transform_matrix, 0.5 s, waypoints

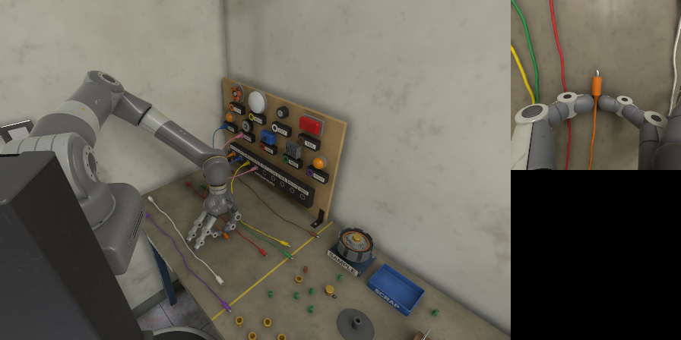R 354 -260 6, -24 -4 -97, -55 83 10, 5, tips 0 -15 158, 30 125 157, 0 14 160, -30 124 157. Base. Camera -367 -329 798, 82 -6 -58, -7 -100 0
matrix: -0.800 -0.549 -0.243 0.354 -0.557 0.829 -0.039 -0.260 0.222 0.104 -0.969 0.006; gripper: 0.005; thumb: 0.000 -0.015 0.158; index: 0.030 0.125 0.157; middle: 0.000 0.014 0.160; ring: -0.030 0.124 0.157
base: 0.000 0.000 0.000

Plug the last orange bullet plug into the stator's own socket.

matrix: -0.800 -0.547 -0.245 0.351 -0.556 0.830 -0.037 -0.261 0.224 0.106 -0.969 0.004; gripper: 0.000; thumb: 0.000 -0.011 0.157; middle: 0.000 0.008 0.160; ring: -0.030 0.125 0.157
